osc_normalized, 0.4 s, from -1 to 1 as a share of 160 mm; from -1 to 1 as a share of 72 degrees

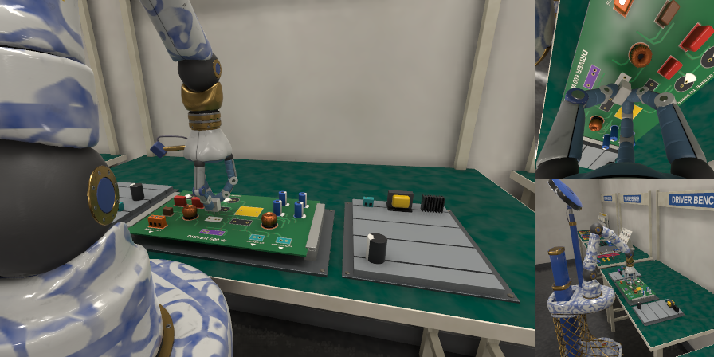R 361 147 71, 0 0 -100, 93 37 0, 8, tips 0 -18 145, 5 8 142, -5 8 142. Base. Camera 10 -267 299, 75 58 -33, 60 -80 -4

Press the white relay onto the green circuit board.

[0.004, -0.005, -0.042, 0.005, -0.002, -0.003, 0.58, 0.000, 0.000, 0.000, 0.000, 0.000, 0.000, 0.000, 0.000, 0.000, 0.000, 0.000, 0.000]
